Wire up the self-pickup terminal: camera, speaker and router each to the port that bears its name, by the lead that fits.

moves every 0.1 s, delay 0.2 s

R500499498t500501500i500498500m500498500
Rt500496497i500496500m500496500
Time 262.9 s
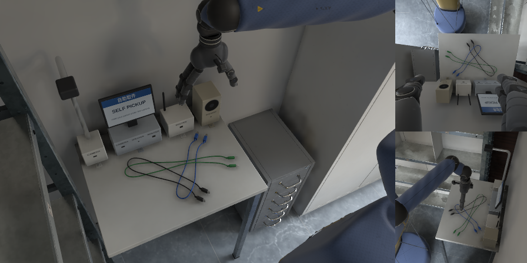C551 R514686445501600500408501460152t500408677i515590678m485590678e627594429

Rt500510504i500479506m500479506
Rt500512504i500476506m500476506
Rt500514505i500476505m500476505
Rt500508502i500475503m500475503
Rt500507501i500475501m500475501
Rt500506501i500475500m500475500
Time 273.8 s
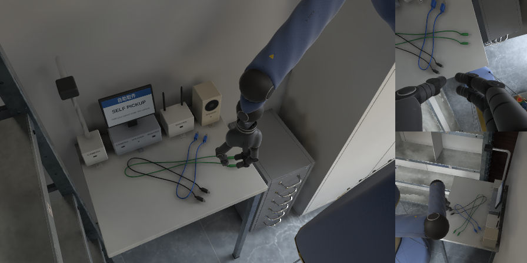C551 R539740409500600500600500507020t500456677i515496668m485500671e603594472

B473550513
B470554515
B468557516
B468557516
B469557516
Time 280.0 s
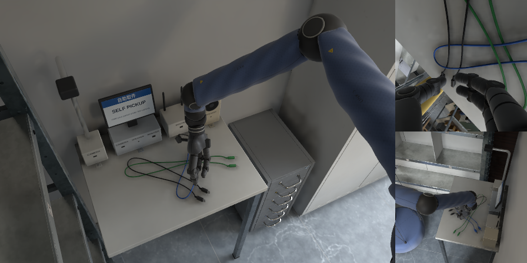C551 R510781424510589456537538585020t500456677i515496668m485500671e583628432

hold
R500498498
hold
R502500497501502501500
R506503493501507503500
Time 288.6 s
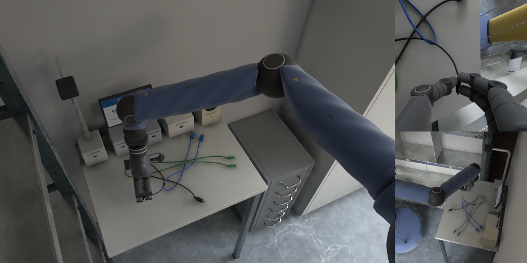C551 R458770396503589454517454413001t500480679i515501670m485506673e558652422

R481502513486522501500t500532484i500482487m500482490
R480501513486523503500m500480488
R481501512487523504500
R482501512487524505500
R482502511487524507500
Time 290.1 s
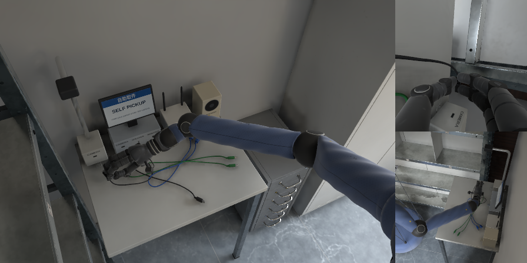C551 R422772419410527466476404489000t500480679i515501669m485504673e600722405

R487506516500507504500
R493502509501503502500
hold
hold
hold
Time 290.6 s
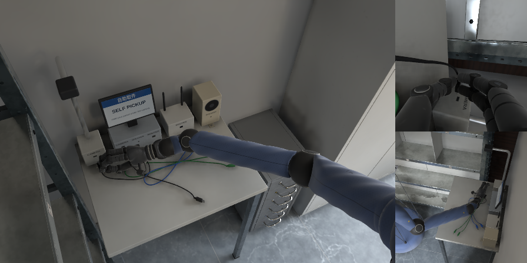C551 R417775427405519477482402493000t500480679i515501669m485504673e596728399

R499498498
hold
hold
R499498498
hold
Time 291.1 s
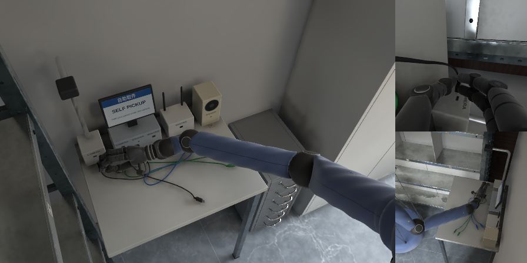C551 R416775427405519477482402493000t500480679i515501669m485504673e596728399

hold
hold
R497499502502502500500
R494500505503504501500
R493500505504504501500
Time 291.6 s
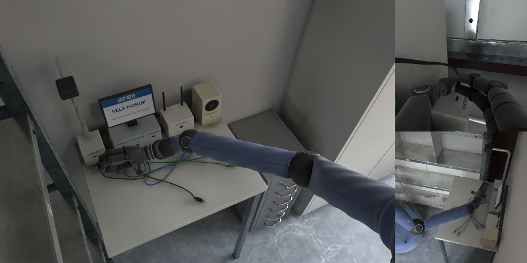C551 R416775428404520479482402492000t500480679i515501669m485504673e596728399

R493500505504503500500
R494499505502502500500
R496499504
R498499502
R498499502
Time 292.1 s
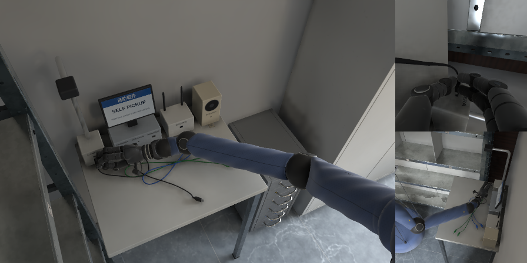C551 R413776431403520484482402489000t500480679i515501669m485504673e593728398

R498499501
R498498501
R498499501
R499499501
R499499501
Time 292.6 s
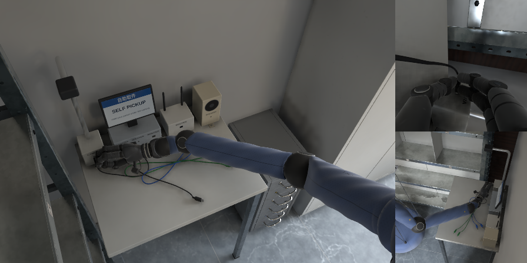C551 R412776432403520484482402489000t500480679i515501669m485504673e592728398

hold
Rt500513495i500492497m500494496
Rt500520492i500488496m500490494
Rt500527488i500486495m500487492
R499498502t500531485m500483490
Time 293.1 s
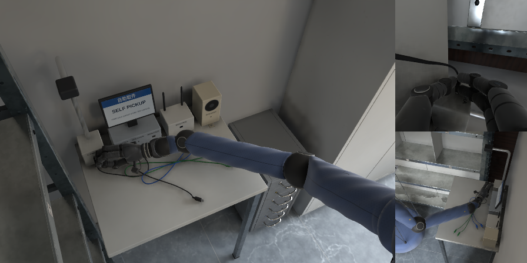C551 R412776433403520484482402489001t500479679i515501669m485505673e592727398

R498498504i500484491m500481488
R498498506t500532484i500482489
R498498507
R497498507
R497498508
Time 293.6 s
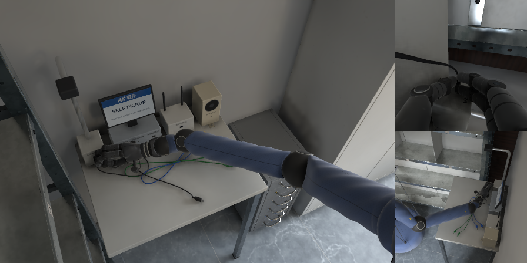C551 R411776434403520484482402489000t500480679i515500669m485504672e590727399

R497499509t500511496i500495497m500495498
R496499510t500518493i500492495m500491497
Rt500525490i500489493m500487496
Rt500529487i500485491m500485494
Rt500531485i500484491m500484493
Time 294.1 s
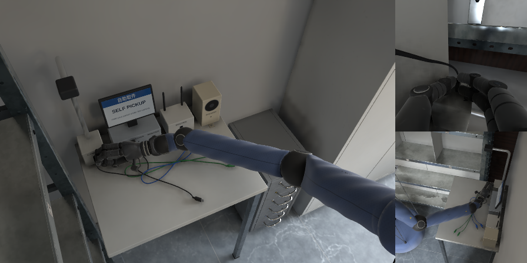C551 R411776434404520483481402490001t500480679i515501669m485504673e588726399

Rt500531484m500483491
hold
R498499506
R499499503
R500499500
R500499497
hold
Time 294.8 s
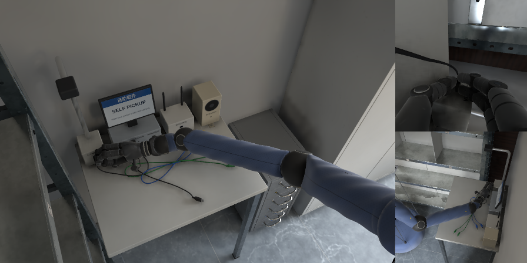C551 R411776434403520484481402489000t500480679i515501669m485504673e589726399

hold
Rt500490500i500493498m500494497
Rt500485498i500489496m500490495
Rt500488496i500486495m500487493
Rt500490495i500492497m500487493
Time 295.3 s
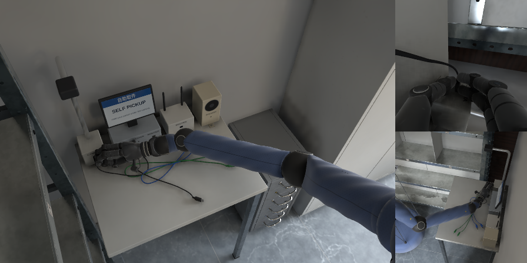C551 R411775434403520484482402489004t500473679i515498668m485501671e590726399

Rt500487496i500499499m500491495
Rt500484497i500503500m500497498
Rt500483500i500504501m500503501
hold
Rt500502506i500502501m500511505
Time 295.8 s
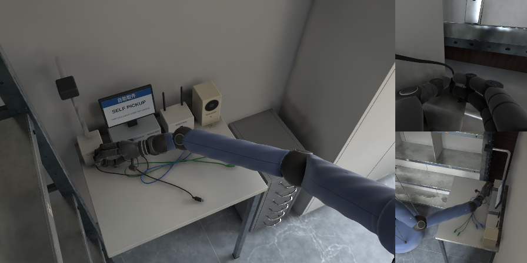C551 R410773434404521484481403488009t500463675i515494666m485494667e589725399

Rt500509506m500506504
R505509499t500509505m500503502
Rt500509502
Rt500502499m500496498
Rt500495495m500494496
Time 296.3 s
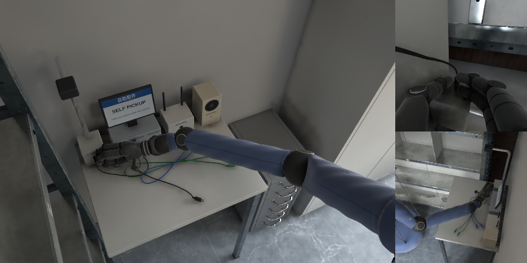C551 R411776434404521484480403489008t500470682i515499668m485503672e591726399

Rt500490495m500492495
R509499498t500490495m500491495
R523497499t500490495
R530486498t500486496m500498500
R528472494t500485499m500504503
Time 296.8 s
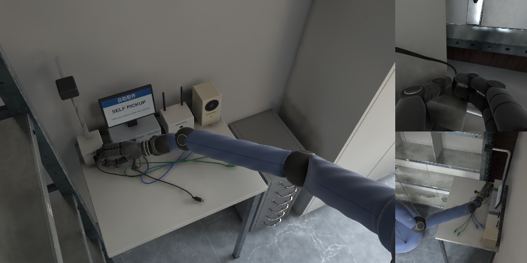C551 R415774434403521484481403488006t500466675i515496667m485494667e595727400

R525467484500496500500t500497503m500506504
R526473473501492498500t500508503e529488515
R525483471502485495500t500512502m500503501
R523491478504479492500t500510500
R520495485505475491500m500501500
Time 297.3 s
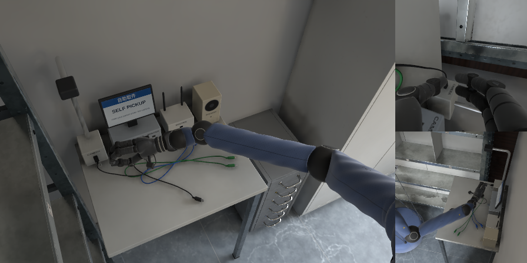C551 R431761423408526471478404483011t500464677i515496667m485499670e613723406

R519497487505473491500t500503500
R518496487506473491500
R518496488508474491500
R518496489509474492500
R517496489509473493500
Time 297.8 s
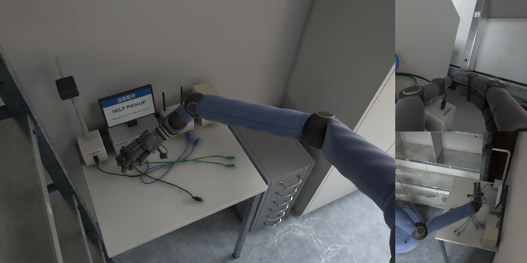C551 R443761416435544438477411461008t500468676i515496667m485499670e600697421

R516497490510473494500
R516497490511474494500
R516497491511475495500
R515496491511474497500
R515497491512474498500e438447485
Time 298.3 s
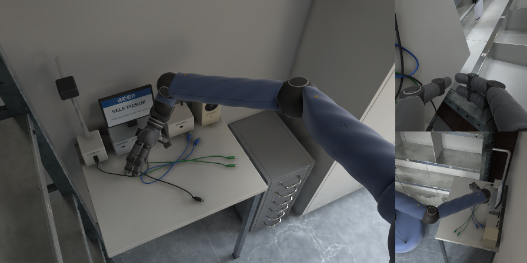C551 R452761411468559426492420440008t500468676i515496667m485500670e574668425

R515498492512474499500e445448482
R515498493512474500500
R516499493512474501500
R516498493512474502500
R516499493511474503500
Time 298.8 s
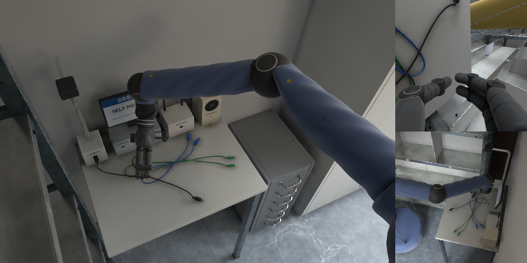C551 R461761408502574433525435429008t500468676i515496667m485500670e552644419

R515500494510475504500
R515501494510475505500
R515501494509475506500
R514501494508475507500
R515501494507476508500e504484502
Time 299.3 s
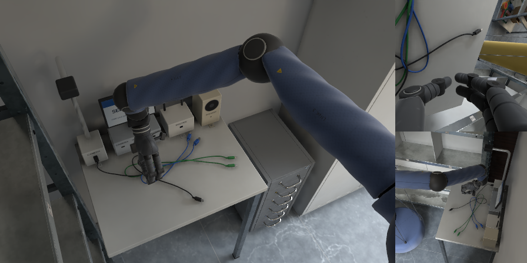C551 R470762406521586453563451439008t500468676i515496667m485500670e545628415

R516501495506476509500e512493507
R515501497505476510500e516495509
R514502497504475510500
R515502497503475510500e516494508
R514502497502476510500e522501512
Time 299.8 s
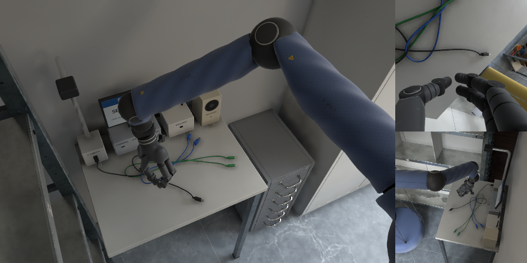C551 R479764405522594473592471472008t500468676i515496667m485500670e552620419

R515503499501477510500
R514503500499476511500
R514503500498475511500e526501512
R514504501497476510500e530509514
R513505502496476510500e526506511
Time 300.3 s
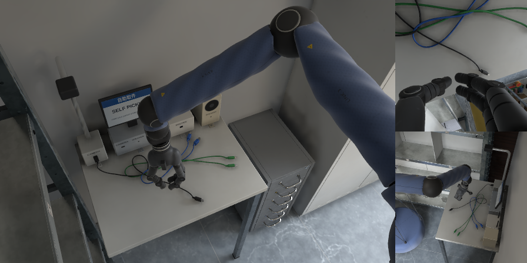C551 R486766405513598482598491518008t500468676i515496667m485500670e566617425

R513505503495476510500e525508510
R512504504494476509500e527514511
R512505505494476508500e523513509
R512506506493476508500e514508505
R511506507492476507500e511514504
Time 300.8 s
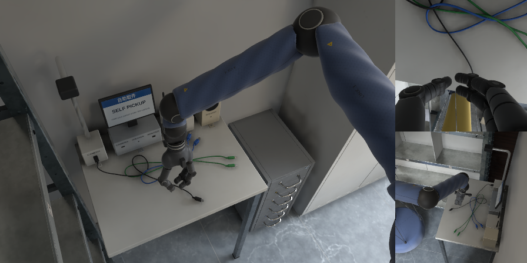C551 R493770408505597476579511560008t500468676i515496667m485500670e580622431

R510507507491476506500e506517503
R511510507490476505500e495513499
R509509507491478504500e486507496
R508512505492480502500
R506513503494485501500
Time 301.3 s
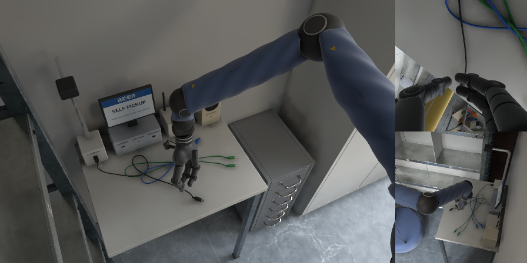C551 R500776412509591461540533585008t500468676i515496667m485500670e581627432

R505515502496489501500
R503511501498494500500
hold
R500499499
hold
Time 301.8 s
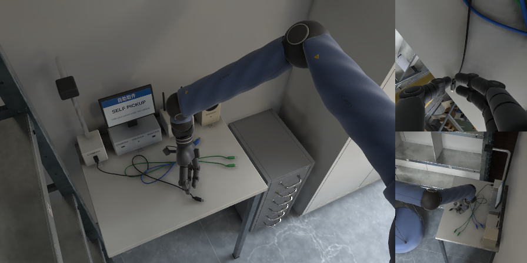C551 R502781413514589457528538588008t500468676i515496667m485500670e574630429

hold
hold
R500499499
R501499499
R501499499
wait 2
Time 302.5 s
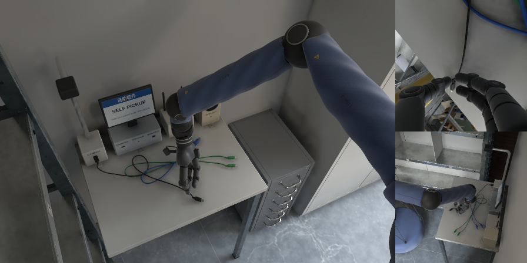C551 R502781413514589457528538588008t500468676i515496667m485500670e574630429

Rt500482500
Rt500473500
Rt500475500
hold
hold
hold
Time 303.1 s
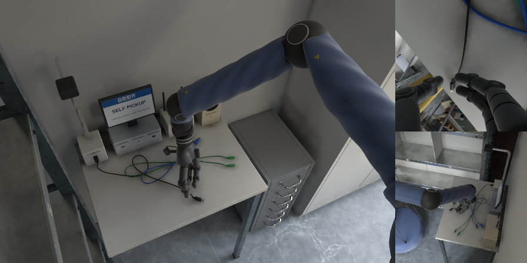C551 R502781413514589457528538588032t500443677i515496667m485500670e574630429

hold
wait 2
R505502497501501503500
R510505495501502505500
R513507494502503505500
R512507494502504505500
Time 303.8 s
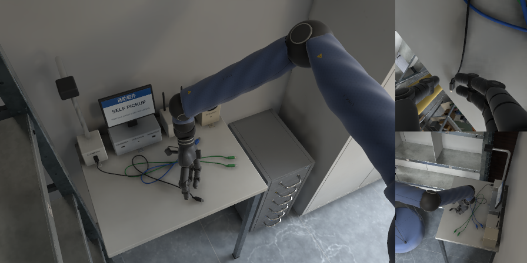C551 R504783413510590458528538588035t500440677i515496667m485500670e580631431

R508508493501503504500
R506509494501502503500
R504508495501501502500
R502506496501501501500
R500503497
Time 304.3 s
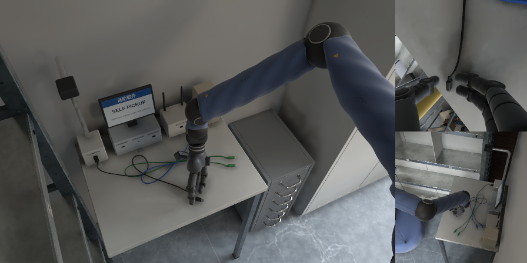C551 R509788410503592460529538588035t500440677i515496667m485500670e590634434

Ri500501502m500501501
Ri500503503
Ri500504504m500503502
Ri500506504m500504503
R499501495499498499500i500507504m500505503
R497501493498496497500i500508504m500505504
R496501491498496496500
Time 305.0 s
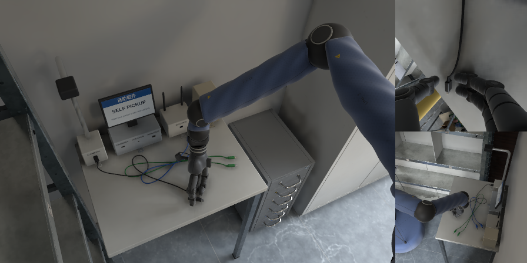C551 R509788410502592461530537588034t500440677i515495668m485499670e590634434

R496500491498496497500
R498501491499496497500
R498501492499496497500
hold
hold
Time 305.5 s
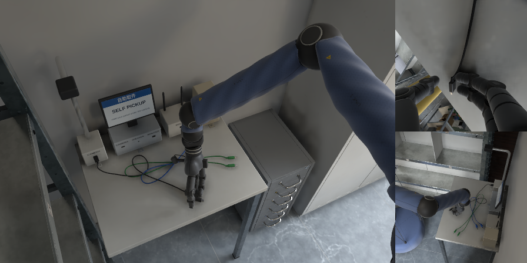C551 R507787407509591459525538589037t500440677i515498668m485502673e582633432

Ri500496498m500496495
Ri500494496m500495494
Rt500514500i500497499m500495494
Rt500525501i500502502m500499500
Rt500520502i500503502m500502502
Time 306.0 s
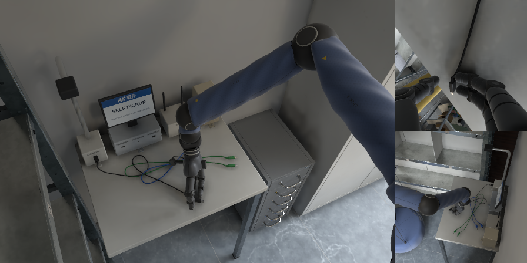C551 R507788406511590459524538589033t500441677i515494666m485498668e581634432

Rt500518502i500505503m500502503
Rt500519501i500507503
Rt500520499i500508503
Rt500521497i500508502
Rt500524495
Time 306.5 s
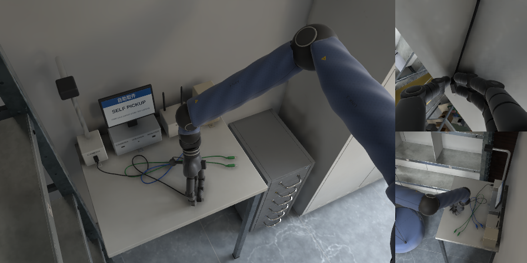C551 R507788406511590459524538589006t500470680i515496667m485500671e581633432

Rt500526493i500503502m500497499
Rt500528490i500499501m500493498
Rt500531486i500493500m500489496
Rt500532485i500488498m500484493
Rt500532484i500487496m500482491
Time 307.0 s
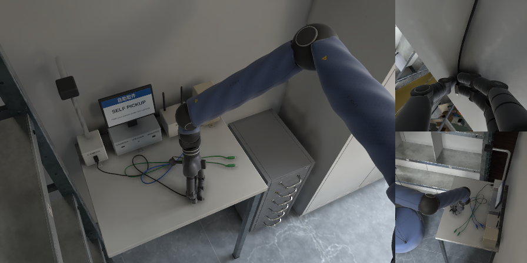C551 R507787406511590458524538589001t500479680i515501669m485505673e581633432

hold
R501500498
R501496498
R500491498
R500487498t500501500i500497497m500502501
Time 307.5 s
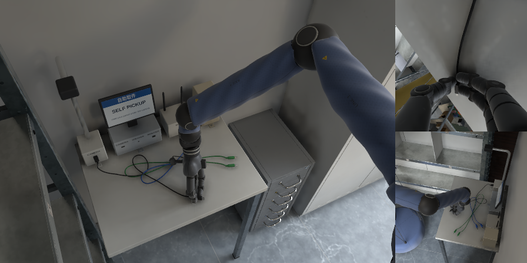C551 R507787406511590458524538589000t500480680i515499670m485503672e581633432

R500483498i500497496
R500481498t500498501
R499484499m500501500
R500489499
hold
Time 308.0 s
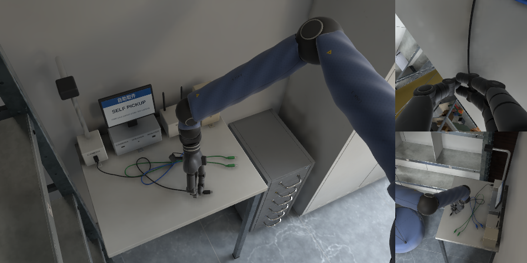C551 R507779406511590459524538589000t500488677i515498669m485499670e583627432

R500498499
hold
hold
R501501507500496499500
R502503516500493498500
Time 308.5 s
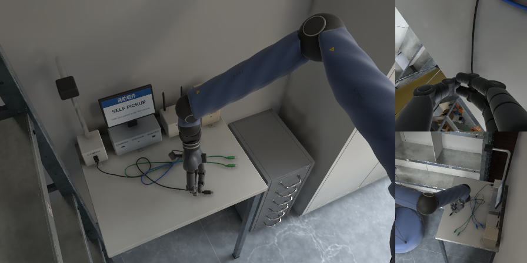C551 R507777406511590458524538589000t500488677i515498669m485499670e583626432

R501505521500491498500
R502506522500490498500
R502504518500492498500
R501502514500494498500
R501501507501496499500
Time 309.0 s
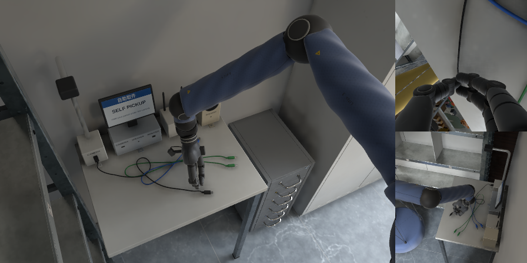C551 R508781417520589460512539592000t500488677i515498669m485499670e572626428

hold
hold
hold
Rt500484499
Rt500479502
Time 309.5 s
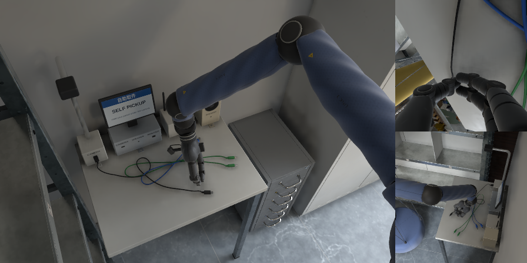C551 R509781419522589461509538592000t500488677i515498669m485499670e569625427

Rt500478503
Rt500475502
Rt500477500
Rt500478498
Rt500484498
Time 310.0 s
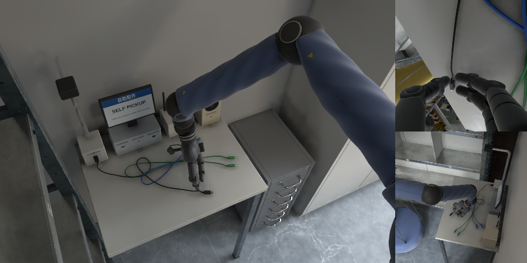C551 R509781419522589461509538592020t500456679i515497667m485500670e569626427

hold
Rt500496499
hold
hold
R506502497500502503500
R512505496501503507500
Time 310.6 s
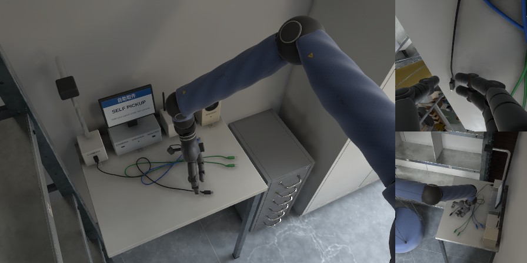C551 R509781419522589461509538592035t500440677i515497667m485500670e569626427

R515507496501503508500
R513508495501504508500
R510509495501504507500
R507508495501503505500
R504507495501501503500
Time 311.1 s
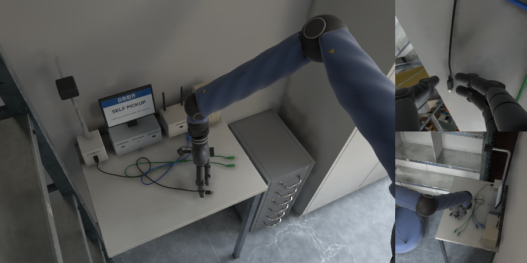C551 R515786418508592462509537592035t500440677i515497667m485500670e588628433

R502507495500500502500
hold
Rm500503502
R501502498500501500500i500502502m500504504
Rm500506505
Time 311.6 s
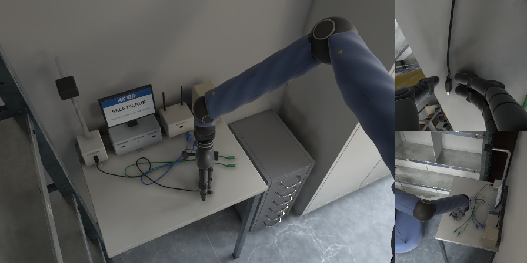C551 R516788417505593462509537592034t500440677i515495666m485498669e592630434

Ri500504503m500508506
R500502497i500505503m500511507
R500501495500498499500m500513507
R499501493499496498500
R498501491499496497500
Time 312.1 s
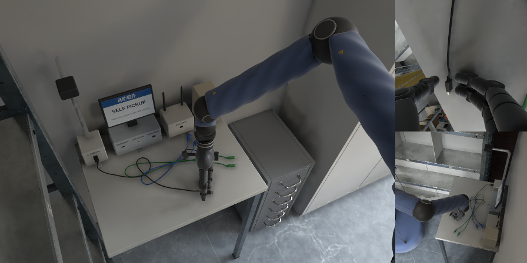C551 R516788416505593463509537593036t500440677i515497668m485499671e592630434

R498501491499496497500i500496497m500499499
R498501491500496498500i500494495m500497498
R498501492500497498500i500494495m500496497
Ri500499499m500496497
Ri500502502m500499499
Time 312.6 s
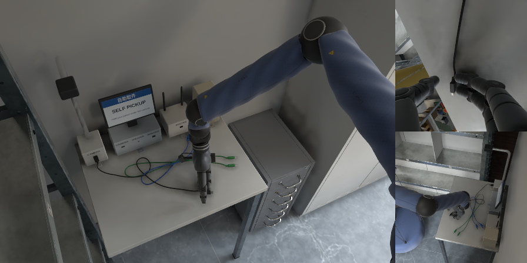C551 R515788413512592462504537593034t500440677i515494665m485499670e584629432

Rm500501501
Rm500502502
Ri500503502m500502502
R498499498i500503503
R497500498500499500500i500504503
